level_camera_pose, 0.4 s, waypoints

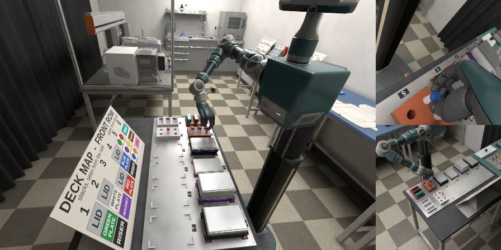R 136 542 819, 1 100 -2, 52 -2 -85, 13, tips 14 33 124, 23 61 125, 6 61 125, -10 43 56, -22 41 51. Base. Camera 613, 3 55 84, 100 -5 0
R534635455501600498552498415013t500500500i500500500m500500500r500500500l500500500 B500500500

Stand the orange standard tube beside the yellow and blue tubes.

R529624454501600498552498415025t500494500i500506500m500506500r500498504l500498504
